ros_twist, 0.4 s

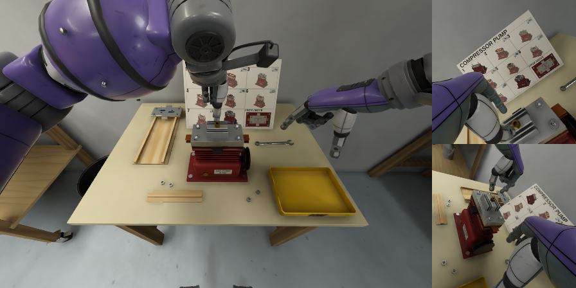R 406 -205 247, 0 0 -100, 74 67 0, 69, tips 15 -10 124, 15 103 124, 6 44 74, -10 40 66. L 488 -3 258, 0 0 -100, -100 3 0, 13, tips 15 -27 124, 15 -67 126, 6 -44 74, -10 -40 66. Base. Head 0 48. Camera 181 -1 476, 67 0 -74, 0 -100 0

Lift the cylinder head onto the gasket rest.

right_twist: {linear: {x: 0.000, y: 0.000, z: 0.000}, angular: {x: 0.00, y: 0.00, z: 0.00}}
right_gripper: {position: 0.069}
right_thumb: {thumb_x: 0.000, thumb_y: 0.000, thumb_z: 0.000}
right_index: {index_x: 0.000, index_y: 0.000, index_z: 0.000}
right_middle: {middle_x: 0.000, middle_y: 0.000, middle_z: 0.000}
right_ring: {ring_x: 0.000, ring_y: 0.000, ring_z: 0.000}
left_twist: {linear: {x: 0.005, y: -0.010, z: 0.000}, angular: {x: 0.01, y: -0.01, z: 0.05}}
left_gripper: {position: 0.013}
left_thumb: {thumb_x: 0.000, thumb_y: 0.000, thumb_z: 0.000}
left_index: {index_x: 0.000, index_y: 0.000, index_z: 0.000}
left_middle: {middle_x: 0.000, middle_y: 0.000, middle_z: 0.000}
left_ring: {ring_x: 0.000, ring_y: 0.000, ring_z: 0.000}
cmd_vel: {linear: {x: 0.000, y: 0.000}, angular: {z: 0.000}}
head: {pan: 0.00, tilt: 0.00}
